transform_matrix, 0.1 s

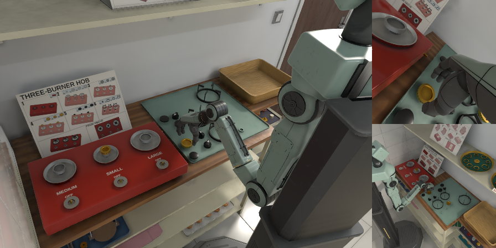R 467 185 58, 0 0 -100, 89 47 0, 71, tips 19 11 149, 31 101 150, 8 101 150, -13 48 80. Base. Camera -385 467 909, 72 -23 -65, -22 -97 9
matrix: -0.465 0.885 0.000 0.467 0.885 0.465 -0.002 0.185 -0.001 -0.001 -1.000 0.058; gripper: 0.071; thumb: 0.019 0.011 0.149; index: 0.031 0.101 0.150; middle: 0.008 0.101 0.150; ring: -0.013 0.048 0.080
base: 0.000 0.000 0.000

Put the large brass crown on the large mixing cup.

matrix: -0.465 0.885 0.001 0.466 0.885 0.465 -0.001 0.186 -0.001 0.000 -1.000 0.039
